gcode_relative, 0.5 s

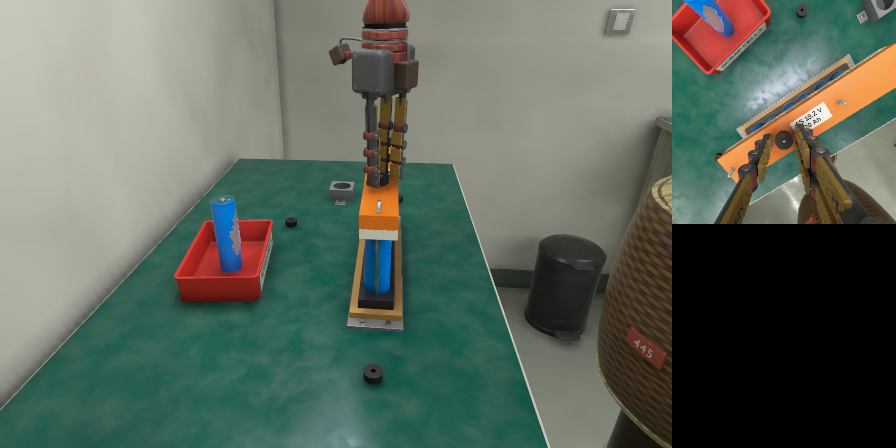R 512 -255 201, -1 -1 -100, -77 -63 1, 33. Base. Camera 725 379 444, -19 -87 -45, -98 22 -1

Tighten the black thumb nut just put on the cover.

G91 G1 X0.5 Y0.2 Z-0.4 A0.5 B-0.2 C7.6 S14.0
